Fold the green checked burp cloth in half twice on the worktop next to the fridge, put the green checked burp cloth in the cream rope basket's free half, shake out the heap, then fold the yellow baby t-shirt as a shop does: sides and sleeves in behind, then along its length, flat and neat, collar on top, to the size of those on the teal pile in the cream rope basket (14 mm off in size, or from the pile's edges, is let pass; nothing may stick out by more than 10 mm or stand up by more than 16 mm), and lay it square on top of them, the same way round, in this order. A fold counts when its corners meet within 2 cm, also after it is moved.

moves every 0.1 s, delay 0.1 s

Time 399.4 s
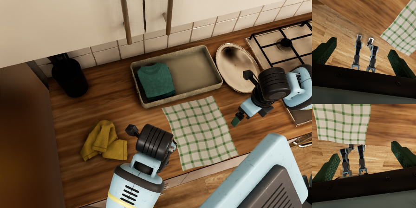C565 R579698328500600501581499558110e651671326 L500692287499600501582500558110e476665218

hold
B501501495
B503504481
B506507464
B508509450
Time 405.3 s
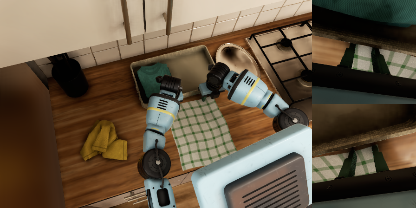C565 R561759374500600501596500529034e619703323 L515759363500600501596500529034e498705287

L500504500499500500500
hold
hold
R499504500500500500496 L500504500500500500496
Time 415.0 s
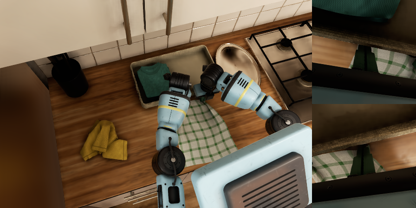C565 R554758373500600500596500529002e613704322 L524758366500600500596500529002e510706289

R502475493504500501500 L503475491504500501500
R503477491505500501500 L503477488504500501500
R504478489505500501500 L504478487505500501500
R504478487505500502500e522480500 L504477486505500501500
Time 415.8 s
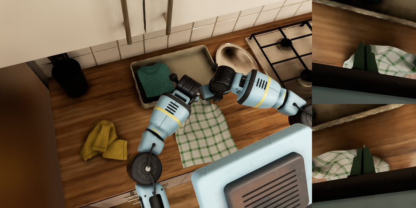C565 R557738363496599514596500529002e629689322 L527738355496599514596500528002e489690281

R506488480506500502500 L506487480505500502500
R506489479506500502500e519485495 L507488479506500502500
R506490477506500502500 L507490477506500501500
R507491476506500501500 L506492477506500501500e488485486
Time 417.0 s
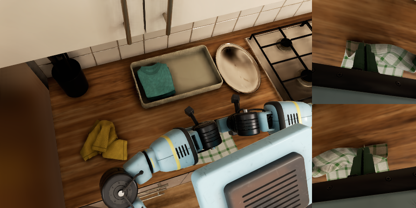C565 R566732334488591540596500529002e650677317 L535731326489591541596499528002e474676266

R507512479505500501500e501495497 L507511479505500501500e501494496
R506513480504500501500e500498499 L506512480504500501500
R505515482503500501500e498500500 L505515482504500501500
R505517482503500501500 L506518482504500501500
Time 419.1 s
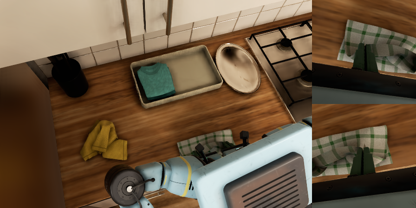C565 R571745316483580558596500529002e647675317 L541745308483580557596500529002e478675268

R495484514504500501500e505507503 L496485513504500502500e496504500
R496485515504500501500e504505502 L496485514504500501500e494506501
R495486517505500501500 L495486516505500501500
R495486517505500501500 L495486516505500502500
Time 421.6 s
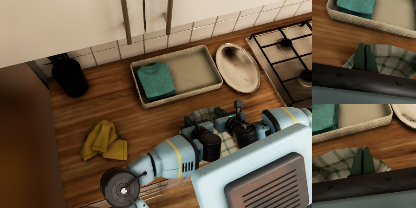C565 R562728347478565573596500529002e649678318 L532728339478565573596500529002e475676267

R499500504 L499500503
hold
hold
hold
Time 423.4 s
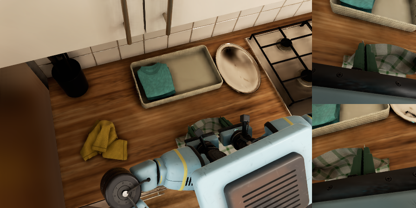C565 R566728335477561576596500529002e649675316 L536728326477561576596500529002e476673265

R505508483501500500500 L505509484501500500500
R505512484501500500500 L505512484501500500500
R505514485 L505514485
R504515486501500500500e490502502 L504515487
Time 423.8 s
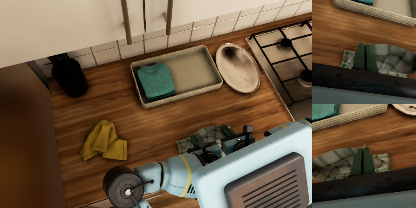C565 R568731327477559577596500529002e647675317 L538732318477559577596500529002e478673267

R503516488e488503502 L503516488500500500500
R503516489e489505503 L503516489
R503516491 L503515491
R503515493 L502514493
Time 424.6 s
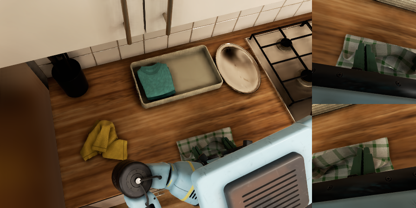C565 R570743319477559578596500529002e640680319 L540743310477559578596500528002e483678273

hold
R500500500
hold
R500499501 L500499501501500500500
R499496504 L499496504
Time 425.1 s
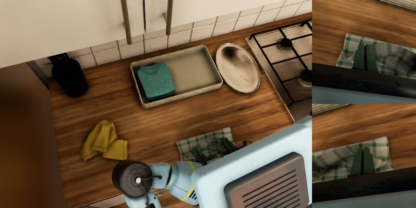C565 R570744319477559578596500529002e640680319 L540744310477559578596500528002e483678273

R498492508501501500500 L498492507501500501500
R497488512502500501500 L497488511502500501500
R495485514503500501500e507492496 L495485515503500501500
R495485516503500501500e507493496 L495485516503500501500
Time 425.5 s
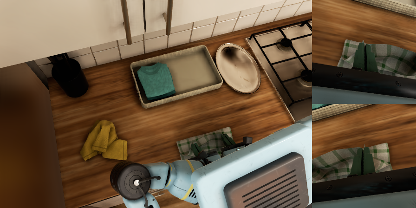C565 R569740322477557579596500529002e642679319 L539740313477557579596500529002e482677272

R495486517503500501500e507495497 L495486516503500501500
R496488518503500501500e507497498 L495487517504500501500
R496489518503500501500e505498498 L495489517504500501500
R495491518503500501500e504499499 L494491518503500501500
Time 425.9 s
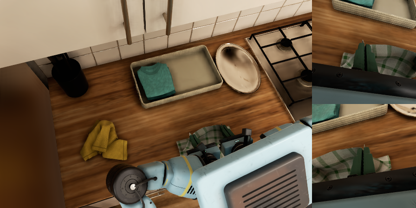C565 R567734331476553581596500529002e645677317 L537734322476552582596500529002e480675269

R494491519504500501500 L494492519503500501500
R494493521504500501500 L494493521504500501500
R494494523505500501500 L493494523505500501500
R493495525506500502500 L492494525506500501500
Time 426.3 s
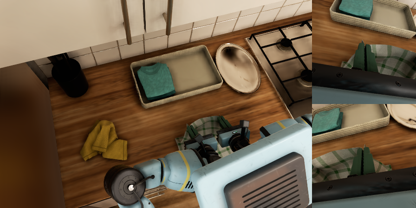C565 R565730340475548584596500528002e647677317 L534730330475547584596500529002e478675268

R493495524506500502500e499502501 L492494524506500502500
R494496520505500501500 L494495520505500502500
R495496515506500501500 L496497515506500502500e503500502
R498499508507500502500 L498499508508500502500
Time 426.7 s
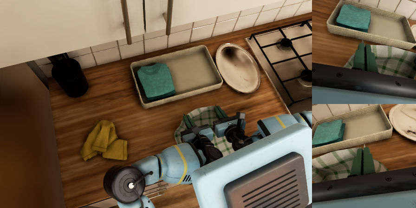C565 R562728349474540588596500528002e646678318 L531728340473539588596500529002e478676269

R500502502508500503500 L500501501508500502500
R501506496506500502500 L502506495506500502500
R502509490504500501500 L503510491503500501500
R504513485e492504502 L504513486502500501500
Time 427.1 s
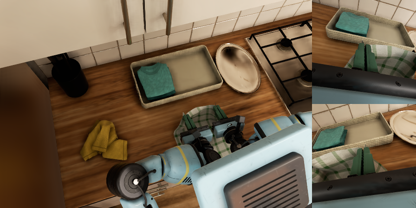C565 R562730349473530591596500528002e644681320 L531730340472529592596500529002e480678271

R505514482502500500500e490504502 L505514483502500501500
R505513482e491506503 L505514482
R505513484e492507503 L505513483
R505513484e492508503 L505513484
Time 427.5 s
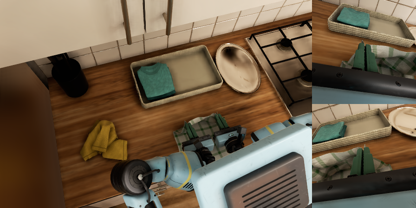C565 R564735342473528592596500528002e641683321 L533735333472527592596500529002e482680274

R505512484e490508502 L505512484
R505512484e490506502 L505512484
R504512483 L505511484e513500506
R504510485 L505510485e517495505
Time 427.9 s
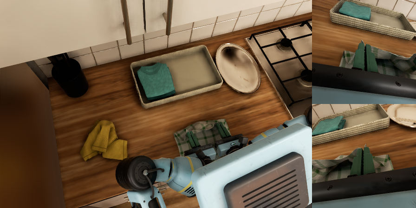C565 R566741335473528592596500528002e637687322 L536741325472528592596500529002e485684277

R504508487 L504508487e515496504
R503507490 L503507490e511499504
R502505493 L502505494e509497502
Le505498501
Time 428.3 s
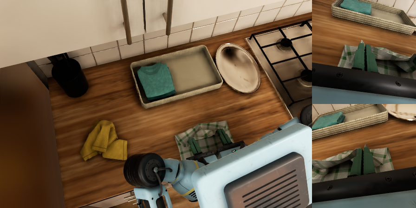C565 R567744329473528592596500528002e633689323 L537744320472527592596500529002e492682279

L500500499
hold
hold
R501501497498500499500 L501501497498500499500
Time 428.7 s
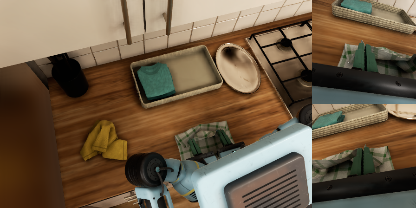C565 R568745329473528592596500528002e632690323 L537745320472527592596500529002e493681279

R501502494495500499500 L502502494495500498500
R501502493494500499500 L502503493494500498500
R501502494494499498500 L502502494494500498500
R501501495494499498500 L501502496494500498500
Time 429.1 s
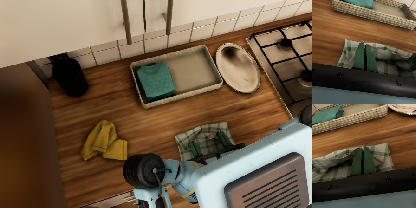C565 R568746327473535590596500529002e633690323 L538745317473534590596500529002e491681278

R502501497494500498510 L501501497493500498510
R503501498494500498508 L499501497493500498508
R504500499494500498514 L497500497494500498513
R504499499494500499500 L496499497494500498500
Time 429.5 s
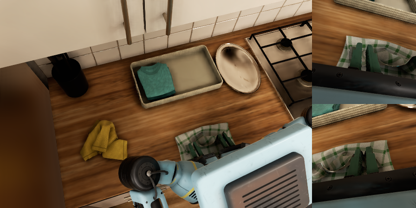C565 R569746325474544586596500529010e637689323 L538746316474544586596500529010e488680277

R505500499493500499515 L496499497494500498515
R506500500493500498500 L496500496494500498500
R506499500494500498512 L495500496494500498512
R507499499494500498500e512493496 L495499496494500498500
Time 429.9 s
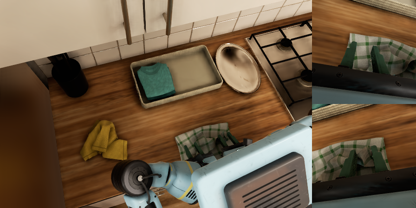C565 R571746325475553581596500529039e643688322 L536746314476553582596500529039e483679273

R507499498494500498506 L495499495494500498506
R506498496493500498500 L496498493493500498500
R506496495492500498510 L498497492492500498510
R507495492490500497500 L499495490490500497500e490491488
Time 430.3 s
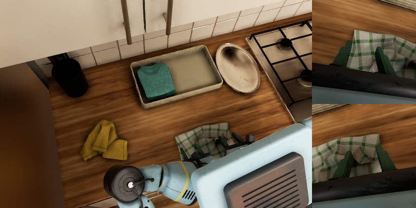C565 R574745324477561575596500529057e648686321 L534745312477561576596500529057e478678270

R507494490488501496505 L499493488487500496505
R505492489487501496500 L498492487486500496500
R503491490486500496500 L497492487487500496500e484502488
R502490490486500496500 L497490489487500496500e484504489
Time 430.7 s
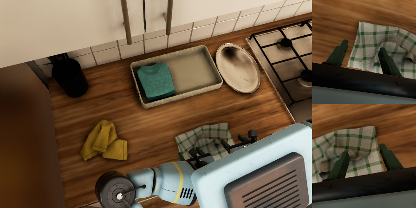C565 R577742320481575563596500528065e654683319 L533742306481576563596500529065e472675264

R500489490486500496504 L497489490486500496504e487500488
R499488491486500496500 L497488490486500496500
R499488491486500496500 L497488490486500496500
R498489493486500496500 L496489492486500496500
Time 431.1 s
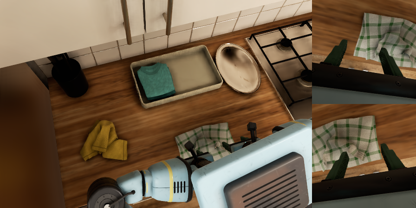C565 R577737316486587548596500529069e657681318 L532738302485586548596500529069e466675259

R497489494486500496500 L494489494486500496500
R495490495486500496500 L492490495486500495500
R493491496487500496500e492497501 L490491495487500495500
R491491497487500496500 L488491496487500496500
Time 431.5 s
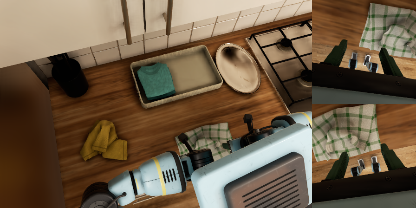C565 R576733313491595528596500529069e655680318 L530733299492596529596500529069e462676255

R490490498487500496500 L488491497487500497500
R490492500488500497500 L487492498488500497500
R491493500489500497500 L488493499489500497500
R493495500492500498500 L491495499492500498500
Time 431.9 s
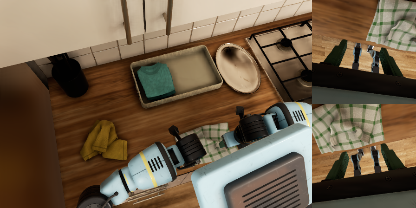C565 R571728312498600507596500529069e650680319 L524728298498600508596500528069e459679253

R495497500495500498500 L493497500495500498500
R498498500 L496498500497500499500
R499499500499500500500 L499499500
hold
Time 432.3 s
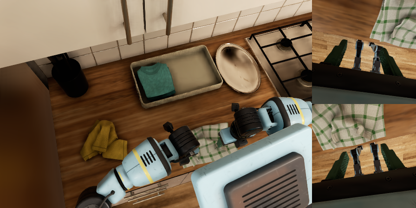C565 R569727312500600500596500529069e646681319 L521727298501600500596499529069e458681253

hold
R501504501501500500494 L506504502500500500493e505496503
R503509503501500500480 L512508503500500500480
R505513504500500500500 L517512505
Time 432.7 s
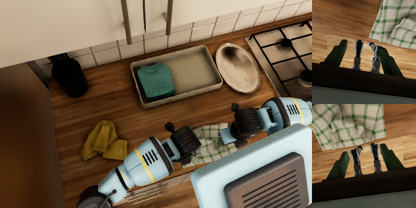C565 R570728312500600501596500529059e646681319 L523728298500600500596500528062e459680254

R505516504500500500483 L520516506500499501480
R505519504 L520519505
R505519504500500500486e506507502 L519519504500500500486
R504520504 L517519504
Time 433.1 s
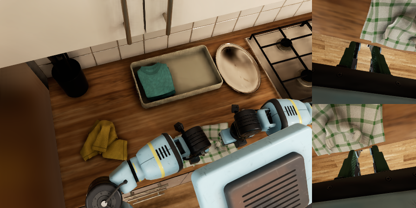C565 R572734314500600501596500529035e649685321 L531734300499600500596501529035e464681260

R504520504500500500487 L514520503500500500487
R504521504 L512522503
R503521503500500500493 L510521502500500500492e507506509
R503522502 L508522501e505506507
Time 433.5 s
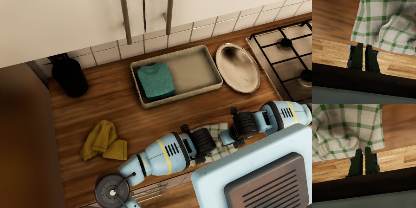C565 R574744316500600500596500529000e651689322 L538744302499600500596501529000e469684266

R503522502 L506522500
R502521502 L504521500
R501518502 L503518500
R501514501 L501515500
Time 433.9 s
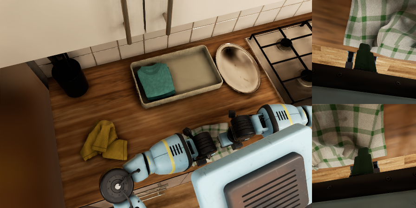C565 R574754317500600500596500529000e652695323 L540754302499600500596501529000e471687270

R501510501e501500500 L500511499
Re500500500 L500505499
R500501500
L500500500
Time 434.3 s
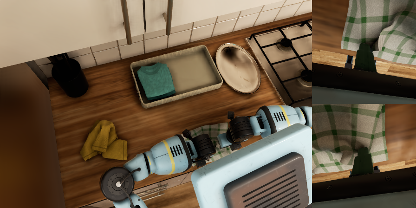C565 R575757317500600500596500529000e652696324 L540758301499600500596501529000e471690271

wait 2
L500501500
L500503500
L500504500
L500504500
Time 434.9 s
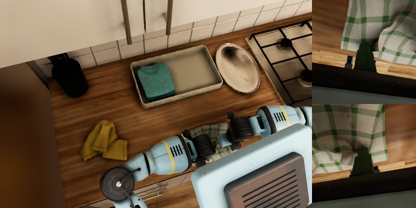C565 R575757317500600500596500529000e652696324 L540758302499600500596501529000e471690271

L500503500
L500503500
L500504500
L500505500
hold
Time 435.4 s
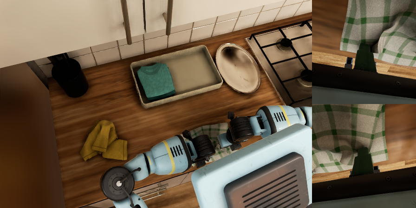C565 R575757317500600501596500529000e652696324 L540759302499600500596500529000e471691271

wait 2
R500501500
L500504500
R500501501
R500502501 L500503500
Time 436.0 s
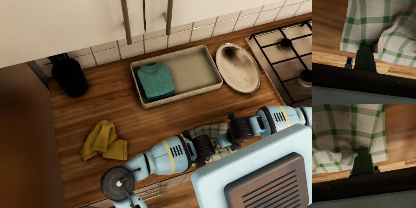C565 R575757317500600501596500529000e652697324 L540759302499600500596500529000e471691271

hold
R501501500
R503501500
R505501500
